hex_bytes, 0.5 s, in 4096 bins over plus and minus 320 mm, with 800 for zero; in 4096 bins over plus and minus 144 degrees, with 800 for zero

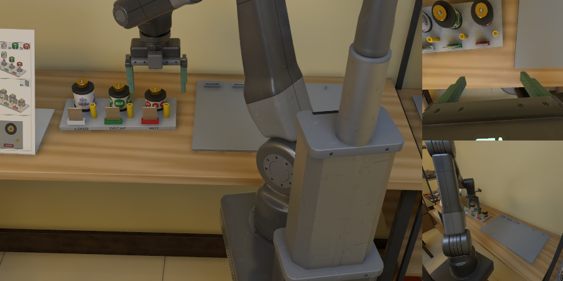R -118 811 1220, 0 100 0, 100 0 3, 110. Base. Camera 975, 1 62 78, 100 -1 0

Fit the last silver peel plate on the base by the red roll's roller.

done
